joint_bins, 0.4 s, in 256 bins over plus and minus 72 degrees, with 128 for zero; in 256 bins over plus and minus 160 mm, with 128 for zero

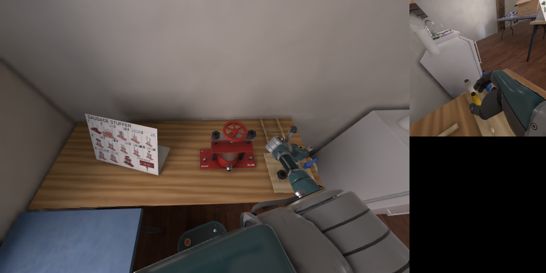R joints -4 37 3 68 -22 -81 171, 326 -658 121, 36 -69 -63, -89 -46 0, 34, tips 15 22 124, 24 72 125, 6 72 125, -10 40 66, -22 39 59. Torso joints 899. Base. Camera 119 -30 839, 53 -18 -83, -33 -94 0

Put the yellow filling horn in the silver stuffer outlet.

129 119 141 128 116 132 119 92 128 128 128 128 128 128 128 128 128 128 128 128 128 128 128 128 128 128 128
